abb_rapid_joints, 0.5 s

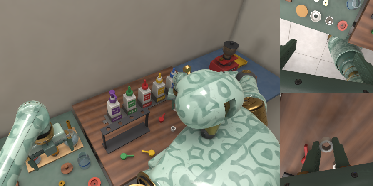R joints 65 62 -76 107 100 -95 125, 440 -326 66, 0 1 -100, -79 -61 -1, 24. L joints 116 73 -88 120 152 -130 96, 388 339 329, 0 0 -100, -1 -100 0, 110. Torso joints 305. Base. Camera -65 345 993, 55 -44 -71, -61 -79 2
T_ROB_R: MoveAbsJ [64.9,62.2,-75.7,106.6,99.6,-94.8,125.3], vmax, fine, tool0;
T_ROB_R: g_MoveTo 23.7;
T_ROB_L: MoveAbsJ [116.5,73.1,-88.1,120.5,152.0,-130.4,96.1], vmax, fine, tool0;
T_ROB_L: g_MoveTo 110.0;
Set_torso [305.2];
Set_base [0.0,0.0,0.0];

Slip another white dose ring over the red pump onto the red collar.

T_ROB_R: MoveAbsJ [82.9,49.0,-75.4,93.3,117.8,-113.7,132.7], vmax, fine, tool0;
T_ROB_R: g_MoveTo 18.8;
